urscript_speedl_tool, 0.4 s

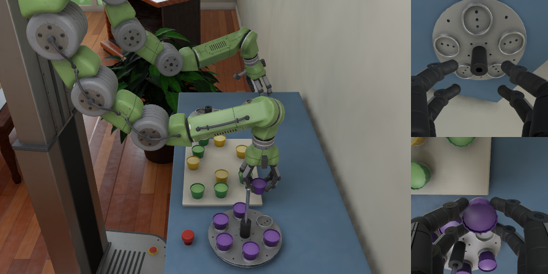R 159 821 920, 0 100 1, 100 0 4, 26, tips 19 -21 147, 18 21 146, -18 21 146, -18 -20 146. L 228 828 1498, 31 94 13, -38 0 92, 54, tips 19 35 147, 18 -35 147, -18 -34 147, -18 34 147. Base. Camera 919, 0 58 82, 100 0 0

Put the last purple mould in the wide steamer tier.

speedl(in_tool([-0.182, 0.026, 0.017, 0.01, 0.00, 0.54]), a=5) # right
rq_move(234) # right
set_thumb([0.000, 0.000, 0.000]) # right
set_index([0.000, -0.002, -0.002]) # right
set_middle([0.000, -0.002, -0.002]) # right
set_ring([0.000, 0.001, -0.002]) # right
speedl(in_tool([0.000, -0.001, 0.000, 0.00, 0.00, 0.00]), a=5) # left
rq_move(147) # left
set_thumb([0.000, 0.000, 0.000]) # left
set_index([0.000, 0.000, 0.000]) # left
set_middle([0.000, 0.000, 0.000]) # left
set_ring([0.000, 0.000, 0.000]) # left
set_base([0.000, 0.000, 0.000])
